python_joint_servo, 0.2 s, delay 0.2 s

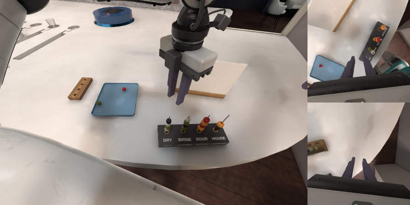R joints -66 147 60 42 115 -94 -162, 599 -395 177, 0 0 -100, -24 -97 0, 30. L joints 117 21 -99 101 -65 87 42, 400 44 170, 1 -1 -100, -57 -82 0, 31. Torso joints 400. Base. Head 20 51. Camera 142 26 444, 60 22 -77, 34 -94 0
right.servo_j([-1.155, 2.557, 1.054, 0.726, 2.002, -1.648, -2.833])
right.gripper.move(0.030)
left.servo_j([2.042, 0.369, -1.719, 1.765, -1.142, 1.511, 0.741])
left.gripper.move(0.031)
torso.move(0.400)
base.move(0.000, 0.000, 0.000)
head.move(0.347, 0.883)

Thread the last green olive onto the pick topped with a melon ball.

right.servo_j([-1.155, 2.557, 1.053, 0.727, 2.001, -1.647, -2.832])
left.servo_j([2.003, 0.685, -1.741, 1.968, -1.228, 1.544, 0.466])
